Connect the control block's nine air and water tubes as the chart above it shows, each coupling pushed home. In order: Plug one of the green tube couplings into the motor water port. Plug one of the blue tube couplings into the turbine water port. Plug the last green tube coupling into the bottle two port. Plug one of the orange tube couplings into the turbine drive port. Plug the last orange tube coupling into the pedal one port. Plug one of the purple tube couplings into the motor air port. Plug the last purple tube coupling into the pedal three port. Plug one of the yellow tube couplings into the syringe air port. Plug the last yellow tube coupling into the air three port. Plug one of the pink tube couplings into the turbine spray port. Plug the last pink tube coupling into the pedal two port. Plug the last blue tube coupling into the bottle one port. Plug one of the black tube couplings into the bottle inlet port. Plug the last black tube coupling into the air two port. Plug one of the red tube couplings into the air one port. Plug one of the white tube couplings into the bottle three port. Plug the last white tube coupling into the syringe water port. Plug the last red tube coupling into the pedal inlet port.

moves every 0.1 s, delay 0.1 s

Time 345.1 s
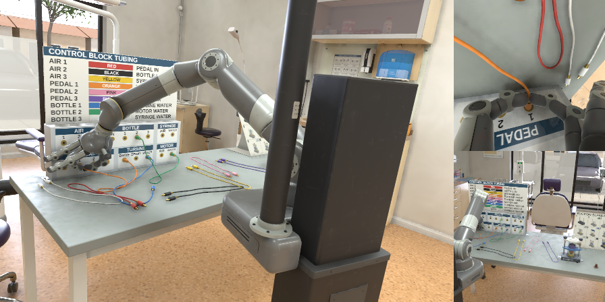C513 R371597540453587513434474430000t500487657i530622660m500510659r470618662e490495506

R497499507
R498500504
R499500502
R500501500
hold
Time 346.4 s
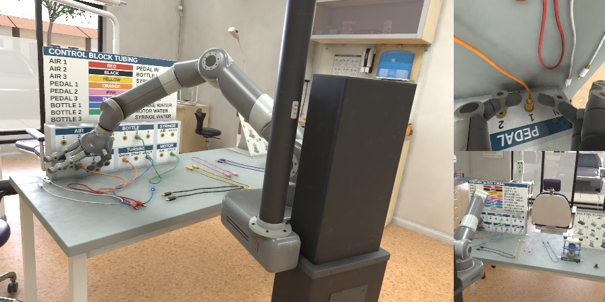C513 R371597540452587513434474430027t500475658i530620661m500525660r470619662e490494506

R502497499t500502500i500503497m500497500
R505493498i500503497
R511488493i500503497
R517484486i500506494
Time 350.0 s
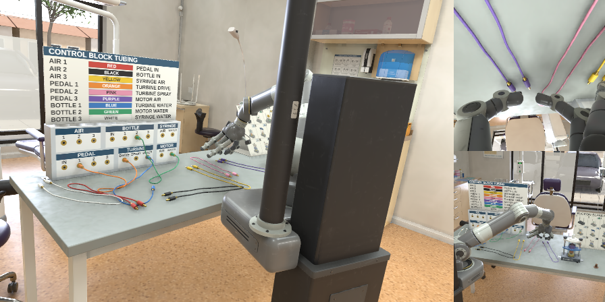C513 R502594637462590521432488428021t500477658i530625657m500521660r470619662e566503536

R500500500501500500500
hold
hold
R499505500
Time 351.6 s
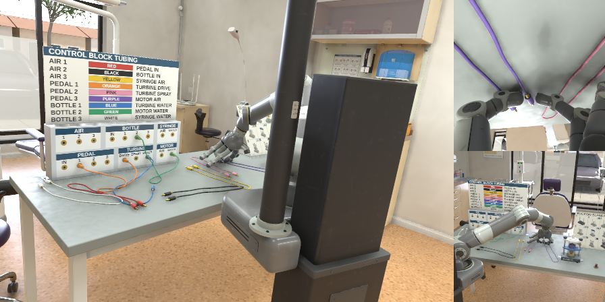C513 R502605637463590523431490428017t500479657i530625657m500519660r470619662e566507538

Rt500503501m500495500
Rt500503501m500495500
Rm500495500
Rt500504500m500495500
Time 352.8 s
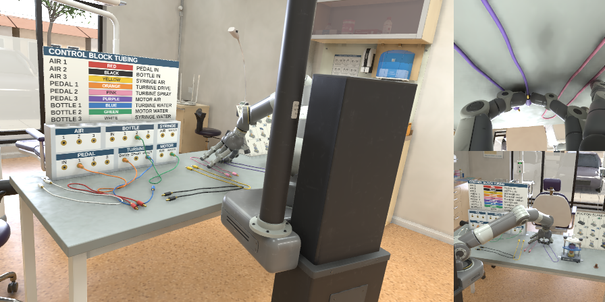C513 R502605637463590522431489428005t500483658i530616664m500511661r470612668e566508538

Ri500492505r500494504
Ri500492505m500473481r500494504
Ri500510492r500511492
Ri500514489r500512492
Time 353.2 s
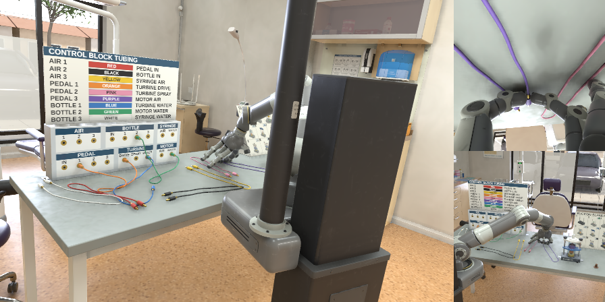C513 R502605637462590522431489428005t500483658i530614665m500512661r470606672e566508538

hold
Ri500509491r500509493
Ri500501498
hold
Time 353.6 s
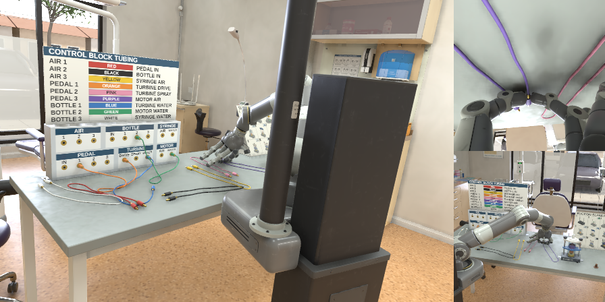C513 R502605637463590522431489428005t500484658i530627655m500512661r470618663e566508538

Ri500502498r500505495
hold
hold
hold
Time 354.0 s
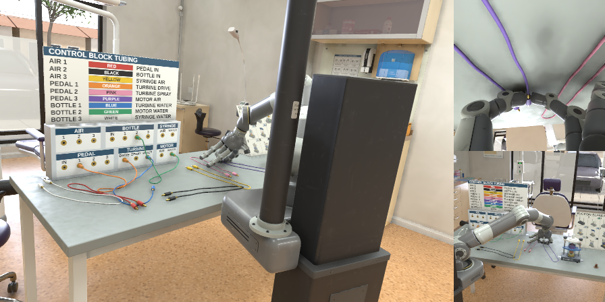C513 R502605637463590522431489428005t500484658i530625657m500512661r470620661e566508538

R500501500
R499497500
R499486500
R497474497501500500500
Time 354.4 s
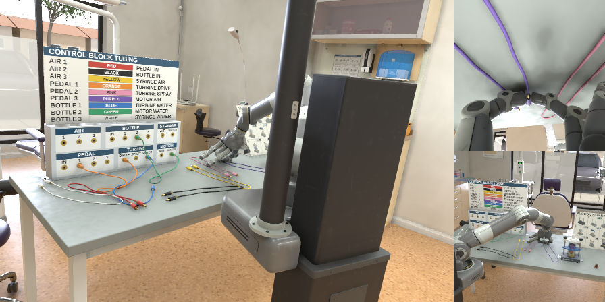C513 R502603637463590522431489428005t500484658i530625656m500512661r470619662e566506537

R491465491502500498500
R483461484502500497500
R473462476503500496500
R467469469504500496500
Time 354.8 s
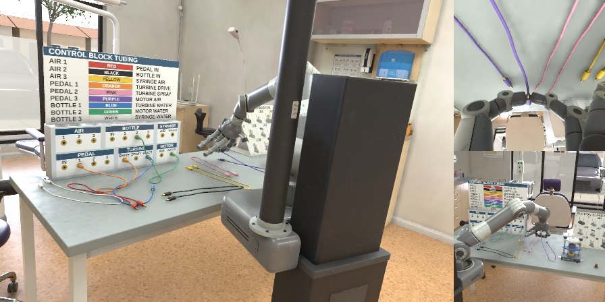C513 R493585628467590527431496428005t500484658i530625656m500512661r470619662e562492530

R462480464503500496500
R459490462502499497500
R456497460502499498500
R456500459501500498500
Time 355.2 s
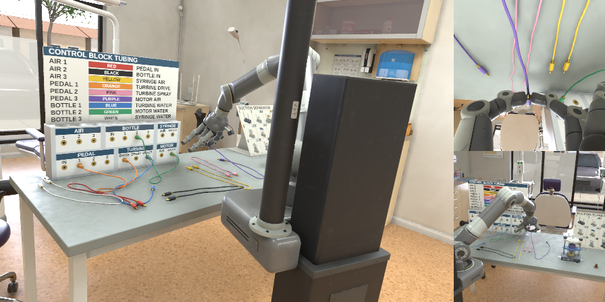C513 R475581611470591530431502428005t500484658i530625656m500512661r470619662e552479520

R455500459501500498500
R456500460502500498500
R460504462502500498500
R464510467501500498500
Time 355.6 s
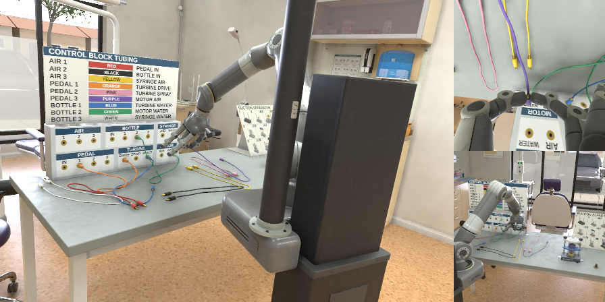C513 R459582595473590533431505428005t500484658i530626656m500512662r470619662e539472511

R473521480
R482528492500499499500
R487525503e488514513
R489517509e491514513
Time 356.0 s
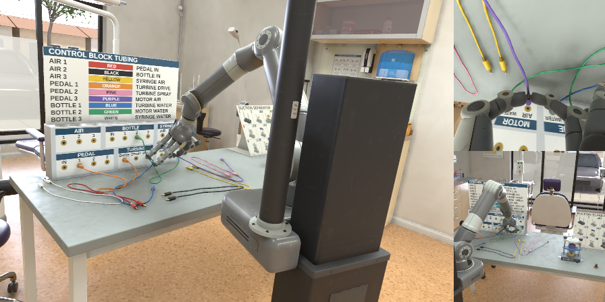C513 R449593591474591533431507428005t500484658i530626656m500512662r470619662e530476513

R492509508e494510509
R495503505e497505504
Re499502501
hold
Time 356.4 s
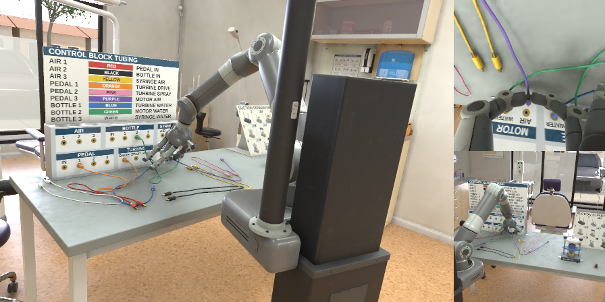C513 R447594593474591533432507427005t500484658i530626656m500512662r470619662e528479516

hold
hold
R498500502501501500500
R496500505501502501500
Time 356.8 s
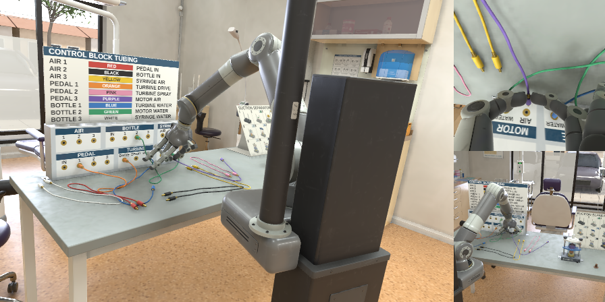C513 R446594593474590534431507428005t500484658i530626656m500512662r470619662e528479516

R492500507501503501500
R490500509501504500500
R489500510501504500500
R490500509501503501500
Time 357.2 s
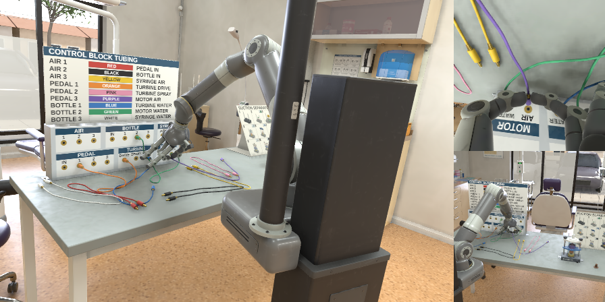C513 R442594597475590536427507432005t500484658i530626656m500512662r470619662e524481517

R493500508
R494501507500501500500
R495502505
R497501505
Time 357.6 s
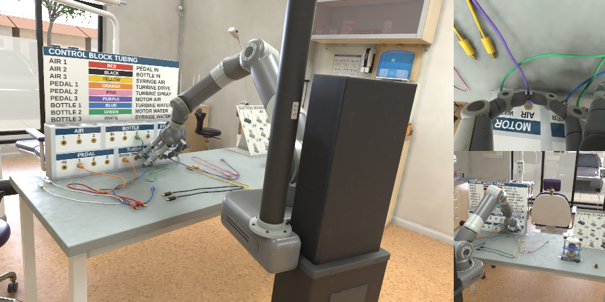C513 R439595600475590536426507433005t500484658i530626656m500512662r470620661e522484518

R498501503
R499501502
hold
R500500502
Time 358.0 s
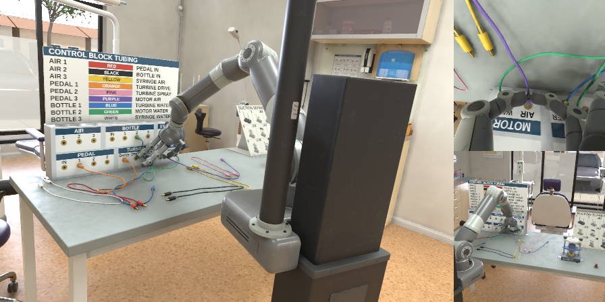C513 R439595600475590536426507433005t500484658i530626656m500512661r470620661e521484519

hold
hold
R499500502501500500500
R497500503501499500500
R495500504500499499500
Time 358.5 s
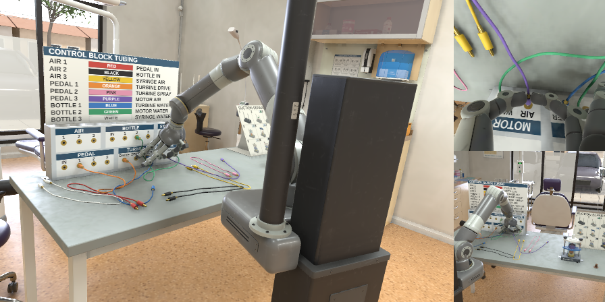C513 R438595601475589537427507432005t500484658i530626656m500512661r470620661e521485519

R493500505500498499500
R491500507500498500500i500502498r500506495
R491499508500499500500
R490499508
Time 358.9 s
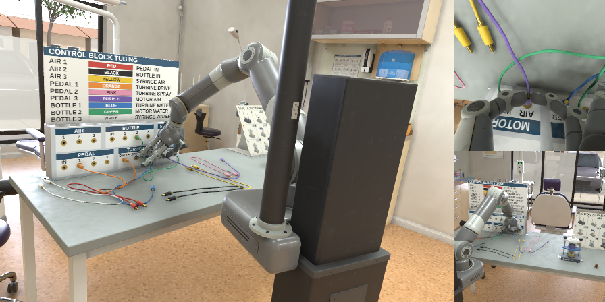C513 R437595602474590535429507430005t500484658i530626656m500512661r470621660e521487521

R490499507501500500500i500501499r500505495
R490498507r500505495
hold
R491499505r500505495
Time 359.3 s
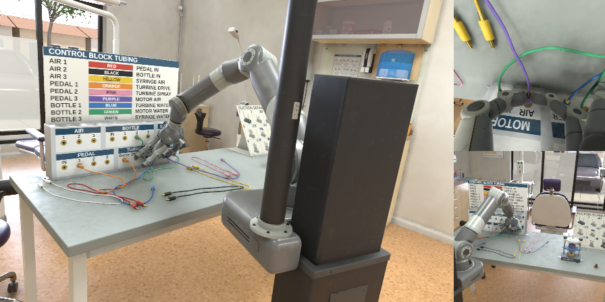C513 R437595603474590535431508428005t500484658i530626656m500512661r470624658e521488522

hold
Rt500499500i500499500m500493495r500498502
R494499504t500497500m500507499r500498502
R496500503t500496500i500501499m500508499
R499500502i500505496m500510500r500498501
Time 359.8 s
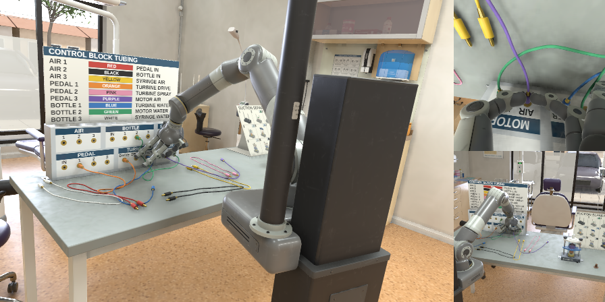C513 R436595603473590535432508427010t500481658i530621660m500515660r470624657e521488522

R500500501499504500500t500499500i500505496m500504500r500498501
Ri500502498m500499500r500500499
R500499501
R501499500r500498501
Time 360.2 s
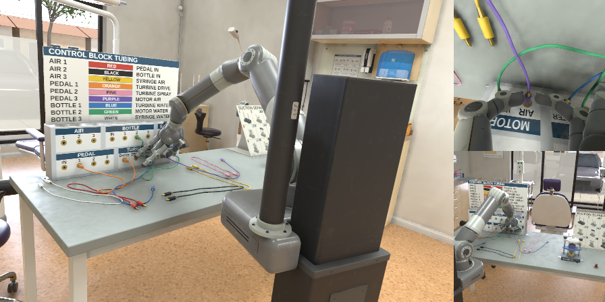C513 R436595603473590535431508428015t500480658i530624657m500518660r470625656e522487522

R501499498499502500500i500502498r500498502
R503501497499500500500r500499501
R505502496
R504503497
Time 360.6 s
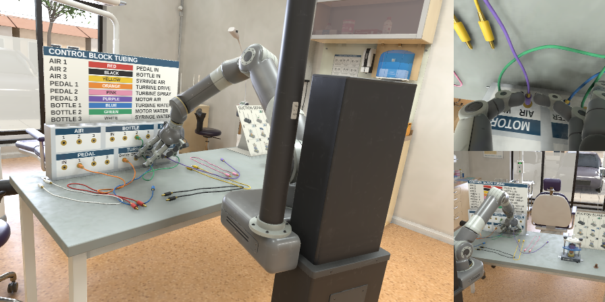C513 R438596602473590534431507428014t500480658i530622659m500517660r470624657e523487521

R501503499500500500500
hold
hold
hold
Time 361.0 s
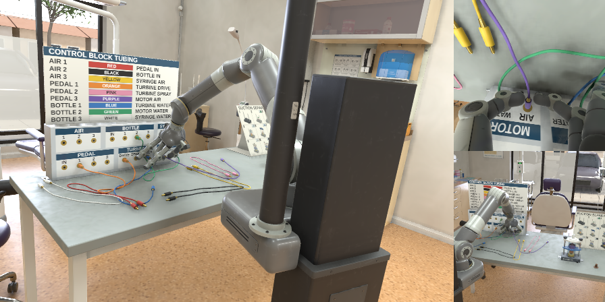C513 R438597601473590534431507428014t500480658i530622659m500517660r470624657e523487521

Rt500503500i500502498m500498501r500501500
Rt500505500m500496501
Rt500505500m500495500
Rt500504500m500494500
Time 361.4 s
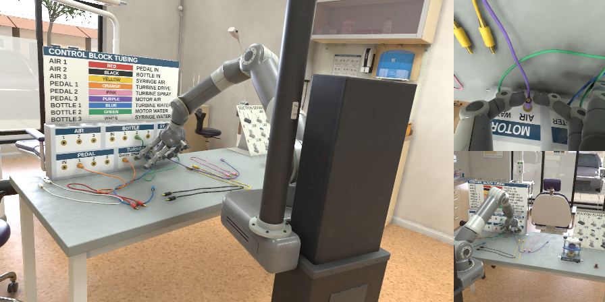C513 R438597601473590534431507428007t500484658i530622660m500514661r470626656e523487521

Rt500504500m500494500r500499501
Rt500499500m500498500
Rt500505497i500502498m500492495r500498502
Rt500511493i500498501m500482488r500495504
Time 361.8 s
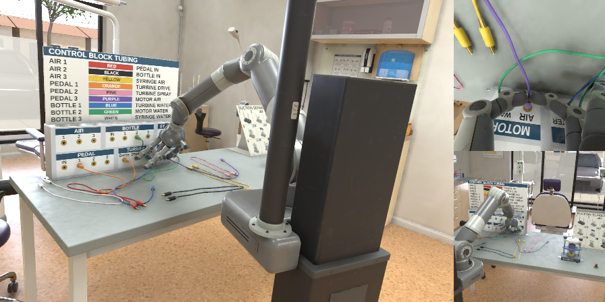C513 R438596601473590534431507428003t500485658i530622660m500511661r470625657e523487521

Rt500517489i500495504m500474482r500491507
Ri500493506r500492507
Ri500494505r500492506
Rt500516490i500495503r500492506
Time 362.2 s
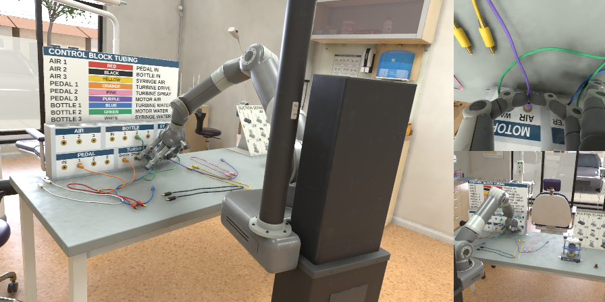C513 R438597601473590534431507428000t500486658i530614666m500509660r470618663e523487522

Ri500495503r500492506
Rr500492505
Ri500506496r500512491
Ri500506496r500511491
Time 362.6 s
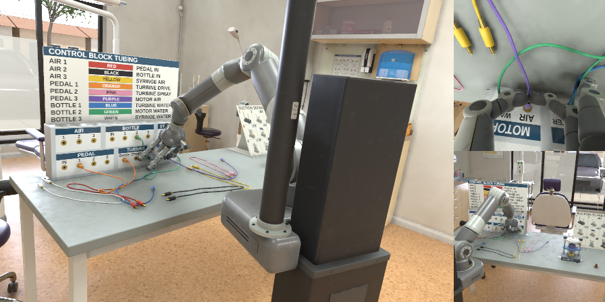C513 R438597601473590534431507428000t500486658i530605672m500510660r470612667e523487522

Rr500512490
Ri500506496r500505495
Ri500508494
Ri500509493
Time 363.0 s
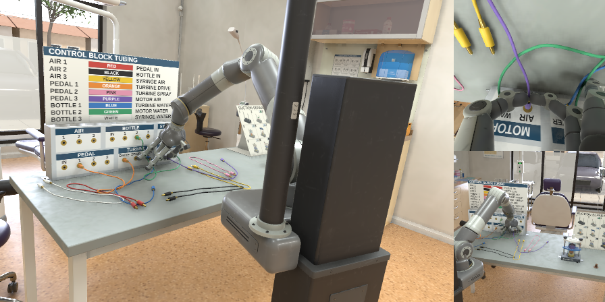C513 R438597601473590534431507428000t500486658i530614666m500510660r470621660e523487522

Ri500508493r500505495
hold
hold
hold
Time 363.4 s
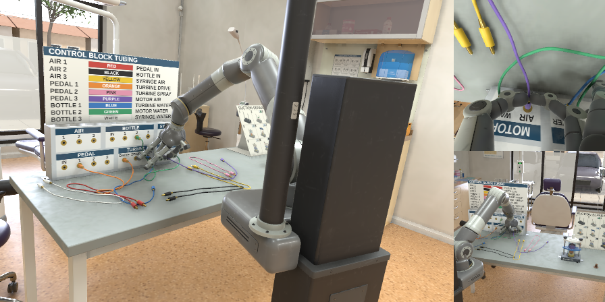C513 R438597601473590534431507428000t500486658i530621660m500510660r470621660e523487522

R499499501
R498499502
R496499504
R494499506
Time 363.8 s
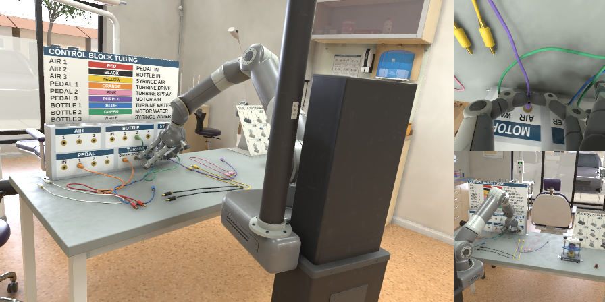C513 R438597601474590534431507428000t500487658i530622659m500510660r470621660e522487522

R493498507
R492498507
R491498508
R493499506
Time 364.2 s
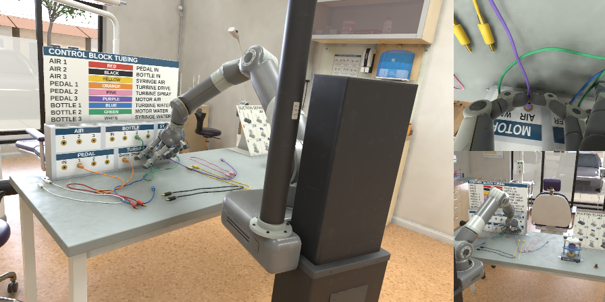C513 R437597603474590534431507428000t500487657i530622659m500510660r470622659e522489523

Ri500505496r500505495
hold
hold
R495499505r500505495
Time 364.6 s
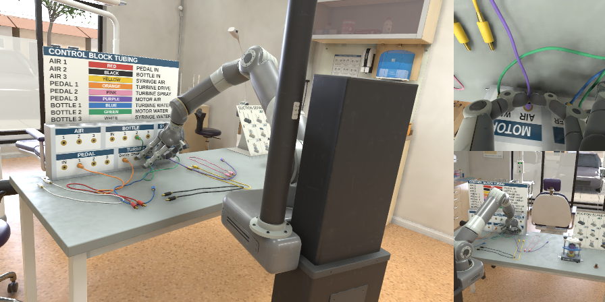C513 R437597603473590534431507428000t500487657i530626655m500510660r470623659e522489523

R497499503r500505495
R498500502r500505495
R500500501
hold
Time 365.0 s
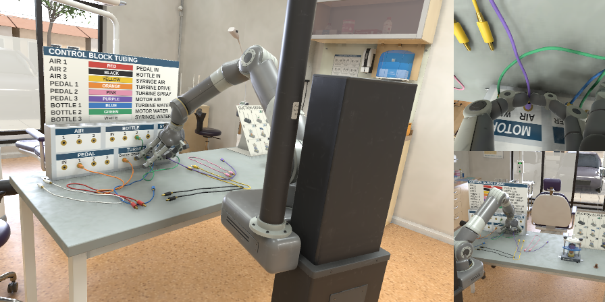C513 R437597603473590534431507428000t500487657i530627655m500510660r470624657e522488522

hold
hold
hold
hold
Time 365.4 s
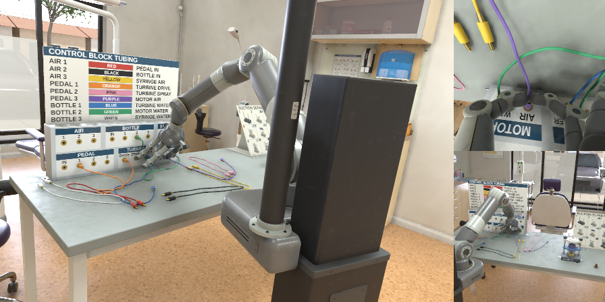C513 R437597603473590534431507428000t500487657i530627655m500510660r470625657e522488522

hold
hold
hold
hold
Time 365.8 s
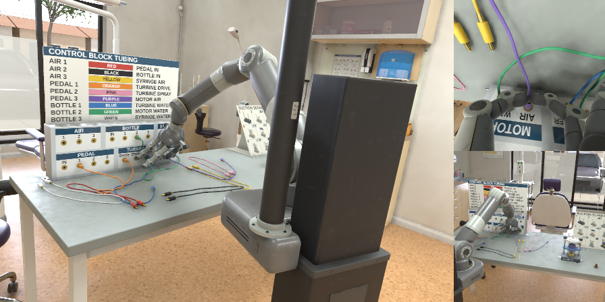C513 R437597603473590534431507428000t500487657i530627655m500510660r470625657e522488522

hold
hold
hold
hold
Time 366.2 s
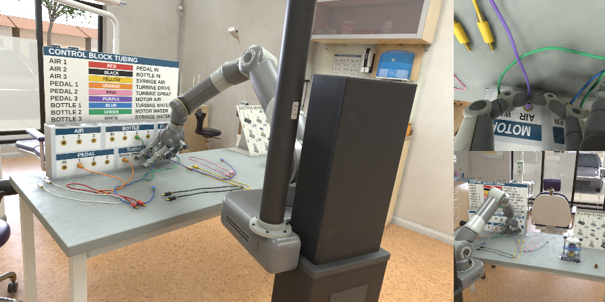C513 R437597603473590534431507428000t500487657i530627655m500510660r470625657e522488522

hold
hold
hold
hold
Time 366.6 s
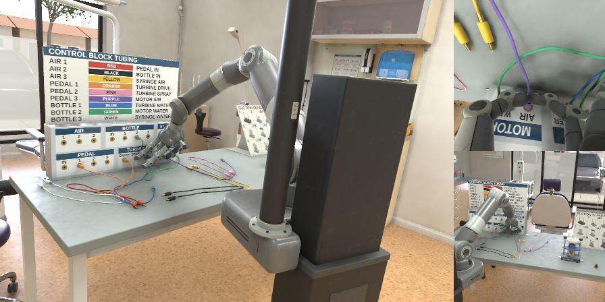C513 R437597603473590534431507428000t500487657i530627655m500510660r470625657e522488522

hold
hold
hold
hold
